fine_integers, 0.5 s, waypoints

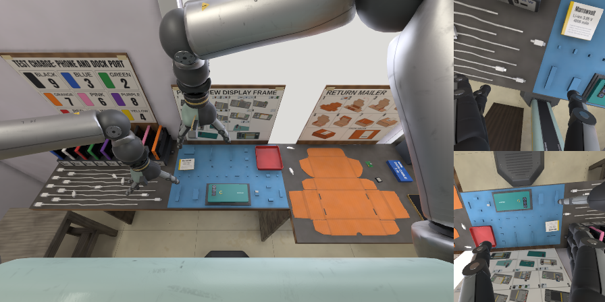R 480 74 297, 0 0 -100, 0 100 0, 126, tips 0 -75 145, 23 74 147, 0 74 147, -23 74 147. L 417 273 101, 0 0 -100, 17 -99 0, 126, tips 0 76 145, 23 -100 132, 0 -74 147, -23 -100 132. Base. Head 0 54. Camera 129 2 719, 59 0 -81, 0 -100 0
47951,7397,29730,2,-31393,47,12610,0,-7530,14509,2303,7362,14674,0,7363,14674,-2303,7363,14674,41689,27252,10129,31296,2639,18,12610,0,7568,14497,2303,-9981,13171,0,-7408,14653,-2303,-9981,13171,0,0,0,-5,9410

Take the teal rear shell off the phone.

46567,5460,24427,5750,-30848,-28,10205,0,-6003,14549,2303,5678,14708,0,5678,14708,-2303,5678,14708,41687,27255,10127,31296,2640,18,12610,0,7576,14485,2303,-10245,12919,0,-7410,14652,-2303,-10245,12919,3,5,1,23,9405
